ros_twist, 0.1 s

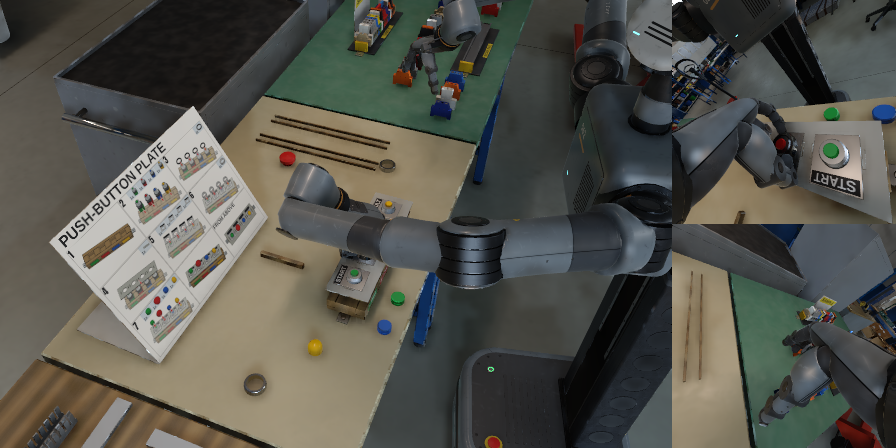R 442 -429 153, 0 0 -100, 58 -82 0, 96, tips 17 -13 122, 29 106 123, 6 107 125, -18 107 121. L 520 98 64, -1 -1 -100, 90 44 -1, 19, tips 18 -21 108, 26 -70 109, 6 -43 67, -13 -41 59. Base. Camera 455 949 991, 10 -70 -71, -99 -14 0

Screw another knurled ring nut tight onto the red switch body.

right_twist: {linear: {x: 0.000, y: 0.000, z: 0.000}, angular: {x: 0.00, y: 0.00, z: 0.00}}
right_gripper: {position: 0.096}
right_thumb: {thumb_x: 0.000, thumb_y: 0.000, thumb_z: 0.000}
right_index: {index_x: 0.000, index_y: 0.000, index_z: 0.000}
right_middle: {middle_x: 0.000, middle_y: 0.000, middle_z: 0.000}
right_ring: {ring_x: 0.000, ring_y: 0.000, ring_z: 0.000}
left_twist: {linear: {x: -0.012, y: -0.001, z: -0.001}, angular: {x: 0.00, y: 0.03, z: -2.15}}
left_gripper: {position: 0.004}
left_thumb: {thumb_x: 0.000, thumb_y: 0.000, thumb_z: 0.000}
left_index: {index_x: 0.000, index_y: 0.000, index_z: 0.000}
left_middle: {middle_x: 0.000, middle_y: -0.001, middle_z: -0.028}
left_ring: {ring_x: 0.000, ring_y: 0.000, ring_z: 0.000}
cmd_vel: {linear: {x: 0.000, y: 0.000}, angular: {z: 0.00}}
